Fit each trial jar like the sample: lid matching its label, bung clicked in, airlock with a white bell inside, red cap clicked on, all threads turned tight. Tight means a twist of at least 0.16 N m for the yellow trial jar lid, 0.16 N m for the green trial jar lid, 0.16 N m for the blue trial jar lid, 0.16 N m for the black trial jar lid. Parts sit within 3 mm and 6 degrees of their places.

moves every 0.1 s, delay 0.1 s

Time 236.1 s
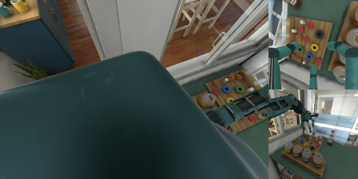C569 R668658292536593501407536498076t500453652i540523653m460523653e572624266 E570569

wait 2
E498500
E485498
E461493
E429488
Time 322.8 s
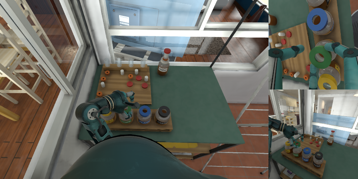C555 R496647330534588533437547438059t500467650i535520652m465520652e494649261 E492555

R500508500
R500506500
R500505500
R500503500
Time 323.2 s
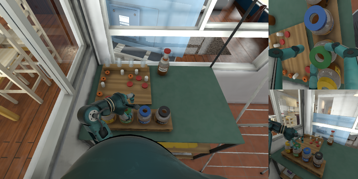C555 R496650330534588533437547438059t500467650i535520652m465520652e495650258 E492555

hold
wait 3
Rt500499500i491495498m508495498
Rt500494501i497499499m502499499
R500500500t500489502i504502500m496502500
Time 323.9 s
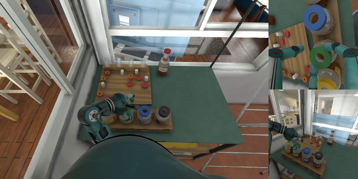C555 R496650330534588533437547438061t500465651i535520652m465520652e496650259 E492555

Rt500488502i505503501m495503501
Ri506503501m495503501
R500500500i504502500
Rt500499500i501501500m499501500
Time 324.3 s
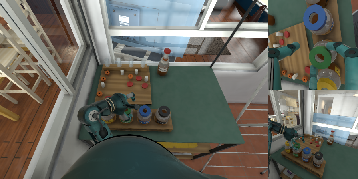C555 R496650330534588533437547438077t500454653i540523653m460523653e496650258 E492555

hold
R500497500
R499484500499503495500
R499473499498505491500
R507480494498505490500
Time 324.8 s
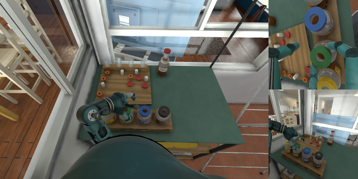C555 R496646330539586532438550439077t500453653i541523653m459523653e491649264 E492555

R519493490498505491500
R526498488498504492500
R526500488498504492500
R516506493
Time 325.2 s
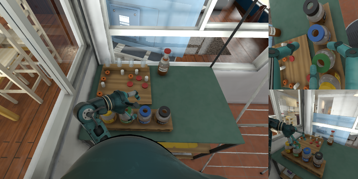C555 R505642325552581526441556442077t500453653i541523653m459523653e494649261 E492555

R505511497
R501509494500500499500
R501505488
R499504485
